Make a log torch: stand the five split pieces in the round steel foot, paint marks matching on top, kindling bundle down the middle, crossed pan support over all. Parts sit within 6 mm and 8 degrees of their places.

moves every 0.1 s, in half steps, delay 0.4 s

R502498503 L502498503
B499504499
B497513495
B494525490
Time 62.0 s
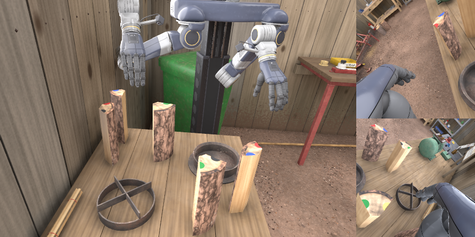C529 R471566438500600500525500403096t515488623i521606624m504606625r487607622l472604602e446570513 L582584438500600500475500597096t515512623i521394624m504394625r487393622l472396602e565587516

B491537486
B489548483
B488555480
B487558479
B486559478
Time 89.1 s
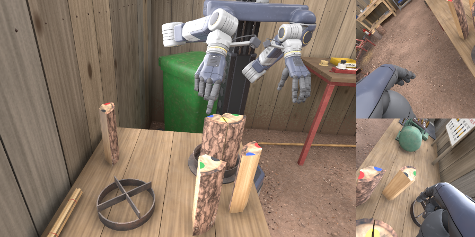C529 R527573402500600500470500404057t515498625i515596625m506544574r490541566l478540559e493541490 L608584456500600500483500599096t515512623i521394624m504394625r487393622l472396602e595587534

B507458521
B506466517
B505475512
B503486507
hold
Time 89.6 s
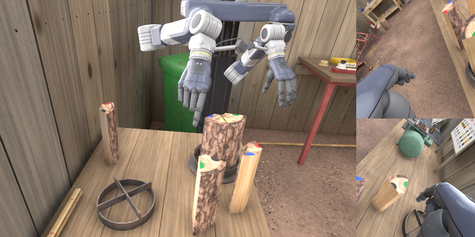C529 R517573385500600500480501402057t515498625i515596625m506544574r490541566l478540559e474541471 L592584447500600500474500596096t515512623i521394624m504394625r487393622l472396602e572587524

hold
hold
hold
hold
hold
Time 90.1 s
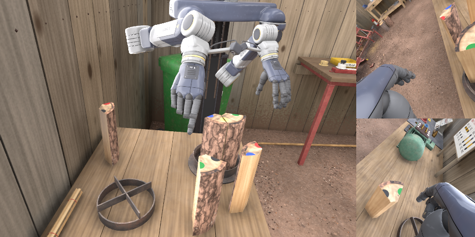C529 R514573379500600501483501401057t515498625i515596625m506544574r490541566l478540559e470541465 L587584443500600500471500596096t515512623i521394624m504394625r487393622l472396602e566587520

hold
hold
R507498496500492500500 L514494500500498500500
R510500483500484500500 L530490494500496500500
R516504470500472500500 L549482486500494500500
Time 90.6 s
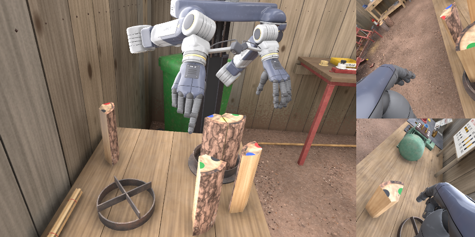C529 R514573379500600500483500401057t515498625i515596625m506544574r490541566l478540559e470541465 L587584444500600500471500596096t515512623i521394624m504394625r487393622l472396602e566587521

R524508460498462501500 L567476481500490500500
R528516449498452501500 L585470476498486501500
R532524444500446500500 L596464474498486501500
R528530449497450499500 L591466477500488500500
R522528458497460499500 L574472481500490500500e523464455
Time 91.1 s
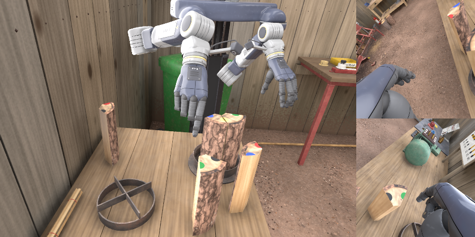C529 R517574374500600501500501400057t515498625i515596625m506544574r490541566l478540559e474543462 L595581441500600501467500594096t515512623i521394624m504394625r487393622l472396602e568584514

R515520473498472501500 L551480490499492498500
R510512486498482501500 L531488496499494498500
R505506497 L514492500
L506496501
hold
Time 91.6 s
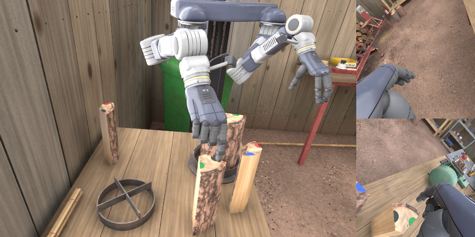C529 R524581360500600501541501409057t515498625i515596625m506544574r490541566l478540559e488547454 L618573434499600501456499590096t515512623i521394624m504394625r487393622l472396602e575575500

R499496503500498500500
hold
hold
hold
hold
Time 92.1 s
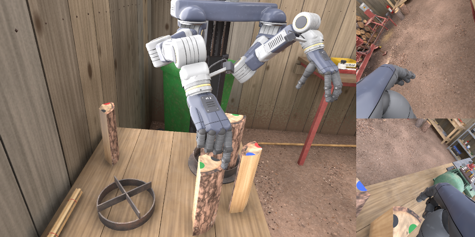C529 R525583358500600500547500411057t515498625i515596625m506544574r490541566l478540559e490548453 L621572433500600500455500589096t515512623i521394624m504394625r487393622l472396602e576574499

L501498504
L502498506
hold
hold
hold
R502506503
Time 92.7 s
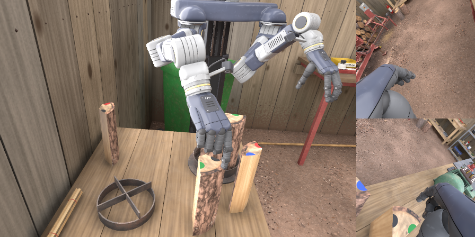C529 R525583358500600500547500412057t515498625i515596625m506544574r490541566l478540559e490547453 L621572434500600500455500589096t515512623i521394624m504394625r487393622l472396602e576574499

R502516503
R501526504
R501534504t500503500i500496500
R501538504t500504500e498516504
R502534503t500504500i500496500
R502526503t500504500i500496500
